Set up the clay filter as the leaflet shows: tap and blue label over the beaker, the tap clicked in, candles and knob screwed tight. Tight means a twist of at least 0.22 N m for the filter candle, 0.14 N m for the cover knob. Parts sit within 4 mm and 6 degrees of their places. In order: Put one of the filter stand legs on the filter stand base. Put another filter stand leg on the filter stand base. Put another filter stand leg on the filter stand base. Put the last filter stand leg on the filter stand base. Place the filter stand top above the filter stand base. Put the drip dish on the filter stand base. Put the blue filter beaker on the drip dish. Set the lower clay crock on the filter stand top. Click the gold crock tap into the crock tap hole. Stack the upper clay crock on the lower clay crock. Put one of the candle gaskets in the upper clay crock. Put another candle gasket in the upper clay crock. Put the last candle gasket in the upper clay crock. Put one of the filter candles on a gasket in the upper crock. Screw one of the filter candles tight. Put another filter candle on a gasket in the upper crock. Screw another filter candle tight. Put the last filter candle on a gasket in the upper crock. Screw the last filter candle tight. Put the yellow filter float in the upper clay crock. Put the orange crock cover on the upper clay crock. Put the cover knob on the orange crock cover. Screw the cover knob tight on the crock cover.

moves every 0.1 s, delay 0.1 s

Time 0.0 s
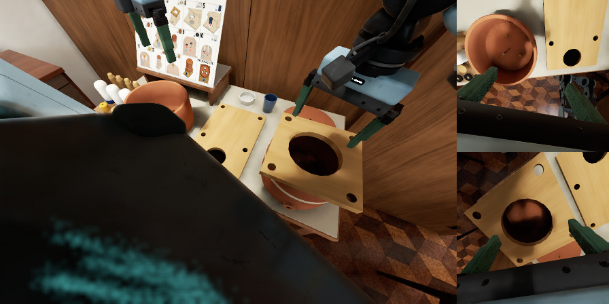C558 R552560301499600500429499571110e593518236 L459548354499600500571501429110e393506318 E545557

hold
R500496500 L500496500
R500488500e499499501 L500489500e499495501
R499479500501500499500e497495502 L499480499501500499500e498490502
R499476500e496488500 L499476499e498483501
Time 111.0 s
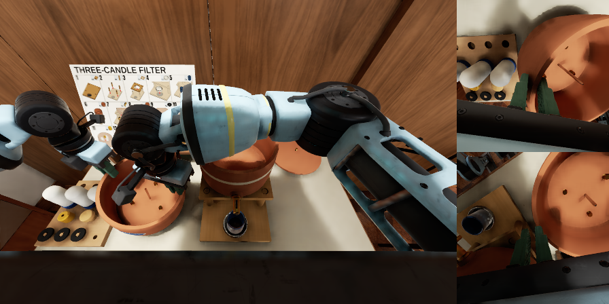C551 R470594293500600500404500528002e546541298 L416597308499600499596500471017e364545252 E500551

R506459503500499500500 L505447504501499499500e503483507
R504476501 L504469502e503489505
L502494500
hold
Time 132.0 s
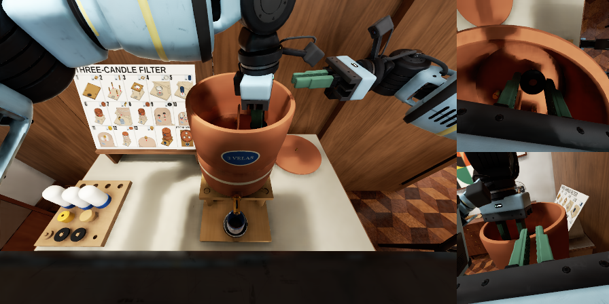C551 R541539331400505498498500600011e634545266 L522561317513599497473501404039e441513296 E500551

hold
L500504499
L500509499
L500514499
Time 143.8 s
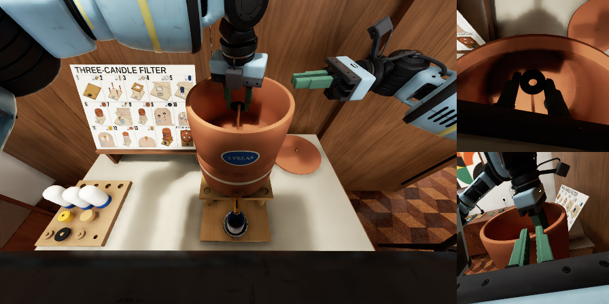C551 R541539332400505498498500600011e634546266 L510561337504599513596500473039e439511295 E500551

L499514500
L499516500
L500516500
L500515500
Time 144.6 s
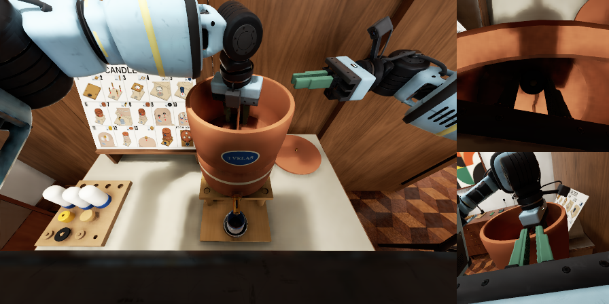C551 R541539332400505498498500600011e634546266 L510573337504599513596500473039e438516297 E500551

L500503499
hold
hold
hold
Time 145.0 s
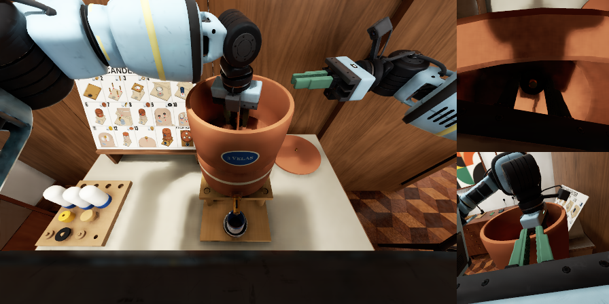C551 R541540332400505498498500600011e634546266 L510575337504599513596500473039e438516297 E500551

L500501500500500500510
L500501500500500500507
hold
hold
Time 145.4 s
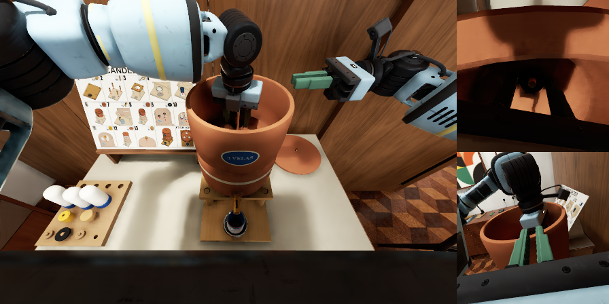C551 R541540332400505498498500600011e634546266 L510575337504599513596500473045e438516297 E500551

L499500501
L499491501
L499479500500500500505
L499467499
L496460498500502500500
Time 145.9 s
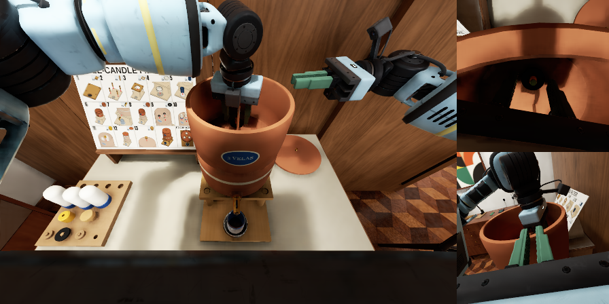C551 R541540332400505498498500600011e634546266 L510571337504599513596500473051e438514297 E500551

L491454496500504500500e495479491
L486453494500506500500e489478489
L480456491500508500500e483481489
L474462488500510500500
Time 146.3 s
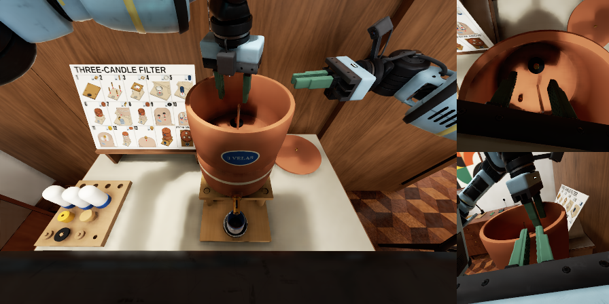C551 R541539332400505498498500600011e634545266 L505548335505599513594500466051e433504292 E500551

L467477485499513500500
L461488483499516500500
L456495481500518501500e454503488
L455499479500518501500e453505485
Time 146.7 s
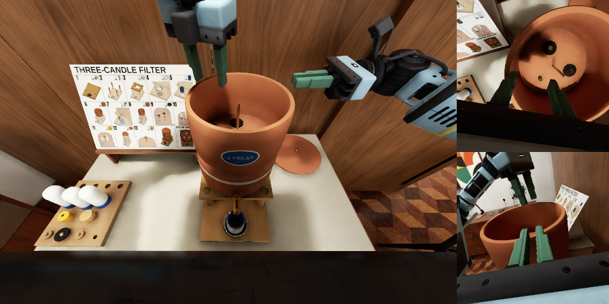C551 R541539331400505498498500600011e634545266 L492539329507599511586499450051e421503289 E500551

L456505479500518500500e454510484
L457512480499518500500
L458520481499517501500
L460527482500516501500
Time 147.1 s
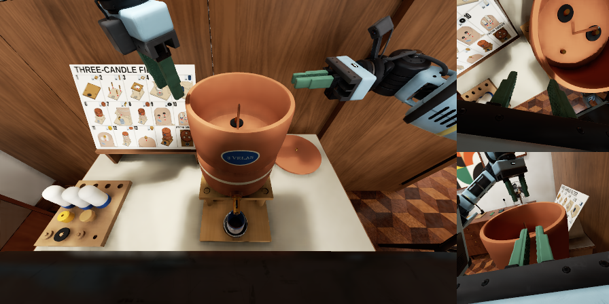C551 R541539331400505498498500600011e634545266 L472541320510599509569500428051e400507282 E500551

L461532482500516500500
L461533482499516500500e463525476
L461533482499516501500e466523473
L462533482500515501500e468523470
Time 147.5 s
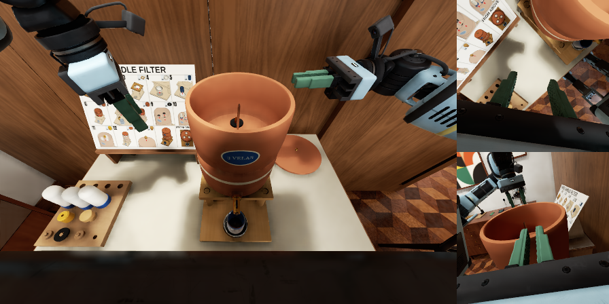C551 R541539331400505498498500600011e634545266 L454555312512599507549500413051e382518273 E500551

L461534483500515500500
L461533483500516500500
L461534482500516501500
L461533482500516501500
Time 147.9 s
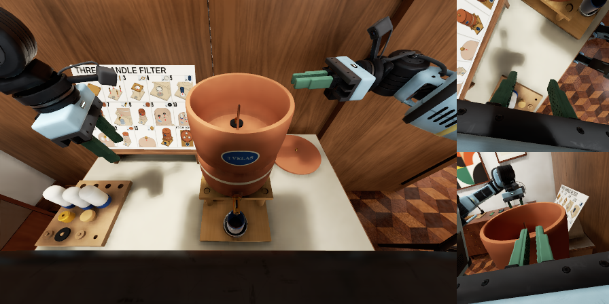C551 R541540332400505498498500600011e634546266 L437570304513599504526500403051e368530258 E500551

L461533482500516500500
L462533482500515500500
L461533483500515501500
L461533483500516501500
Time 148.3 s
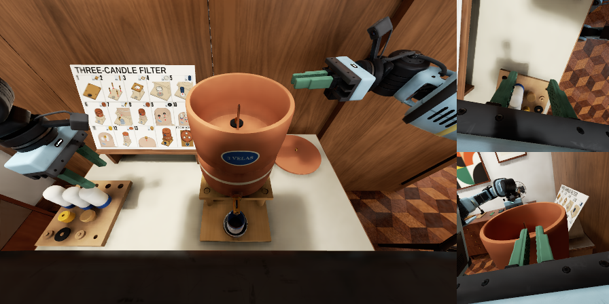C551 R541540332400505498498500600011e634546266 L418587295513599500499500400051e359540235 E500551

L461534483500516501500
L461534482500516501500
L461533482500516500500
L461533483501516500500e499505469
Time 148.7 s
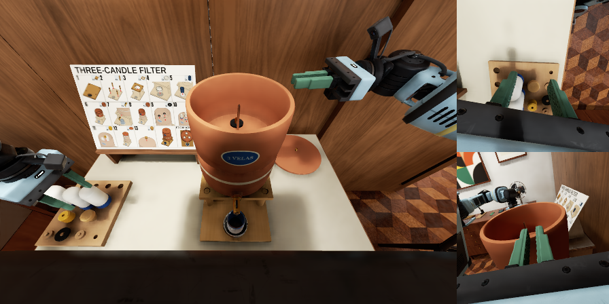C551 R541540332400505498498500600011e634546266 L400602287512599496475500403051e357543219 E500551

Re500502500 L461533483501516501500e501506473
L461533482500516501500
L461532483500515500500
L463533483500514501500
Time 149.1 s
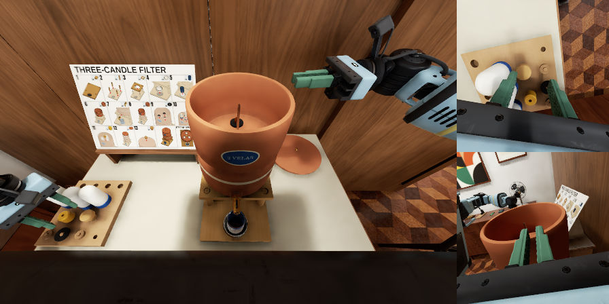C551 R541539331400505498498500600011e634546266 L385614280511599495455500411051e358545211 E500551

L470527488501512501500
L479520491501509500500
L489511495500505500500
hold
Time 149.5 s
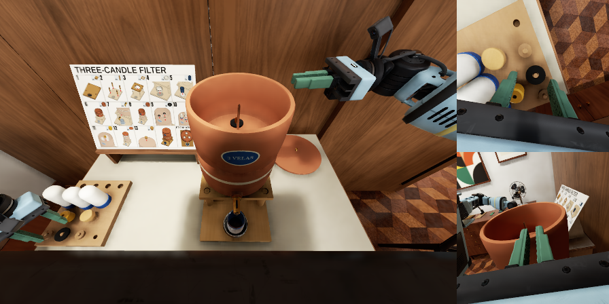C551 R541539332400505498498500600011e634546266 L371627274510599493439500421051e358544207 E500551

hold
hold
hold
L500507500
